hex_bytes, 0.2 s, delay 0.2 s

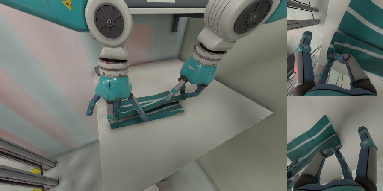R 139 211 250, -5 98 19, 50 19 -84, 0, tips 0 -4 124, 75 0 122, 0 8 123, -83 0 119. L -79 228 164, -12 97 -20, 4 21 98, 0, tips 0 2 122, 75 0 122, 0 -7 122, -85 0 118. Base. Head -6 42. Camera 297, 0 67 74, 100 0 0

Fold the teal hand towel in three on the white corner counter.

7ED8D28C874F81992EFFF8008008008008008008008008008008008007D57788B8732772667FFF80080880D800800800800800800800800800800800800800800
